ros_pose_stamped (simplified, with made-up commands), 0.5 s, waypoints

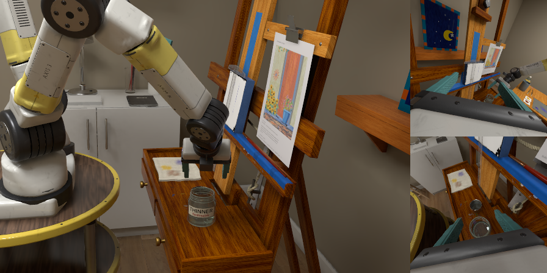R 502 -159 971, 18 65 -74, 97 -24 2, 87. L 421 194 1259, 67 -70 -24, -71 -70 6, 110. Camera 211 -1227 1432, 24 92 -31, 97 -24 5
right_pose: {position: {x: 0.5020, y: -0.1592, z: 0.9708}, orientation: {x: -0.733, y: -0.577, z: -0.291, w: 0.212}}
right_gripper: {position: 0.0873}
left_pose: {position: {x: 0.4207, y: 0.1943, z: 1.2586}, orientation: {x: 0.734, y: -0.287, z: 0.557, w: 0.262}}
left_gripper: {position: 0.1100}

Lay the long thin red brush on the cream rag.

right_pose: {position: {x: 0.5500, y: -0.2005, z: 1.0892}, orientation: {x: -0.650, y: -0.685, z: -0.295, w: 0.146}}
right_gripper: {position: 0.0314}
left_pose: {position: {x: 0.4207, y: 0.1946, z: 1.2586}, orientation: {x: 0.733, y: -0.287, z: 0.558, w: 0.261}}
